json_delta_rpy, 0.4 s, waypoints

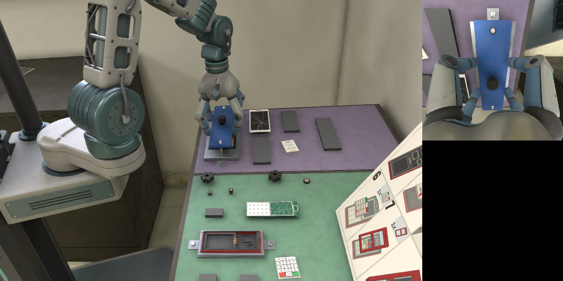R 447 66 54, 0 0 -100, -46 89 0, 83, tips 0 -51 157, 52 0 158, 0 51 157, -52 0 157. Base. Camera 260 -788 579, 14 82 -55, 97 -23 -9

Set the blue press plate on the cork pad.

{"arm": {"position": {"x": 0.0, "y": 0.0, "z": -10.0}, "rotation": {"roll": 0.2, "pitch": 0.1, "yaw": -0.3}, "grip": 0.42, "thumb": {"thumb_x": 0.0, "thumb_y": 4.0, "thumb_z": -0.4}, "index": {"index_x": -5.7, "index_y": -1.0, "index_z": -1.0}, "middle": {"middle_x": 0.0, "middle_y": -4.7, "middle_z": -1.0}, "ring": {"ring_x": 4.0, "ring_y": -1.0, "ring_z": -0.6}}}
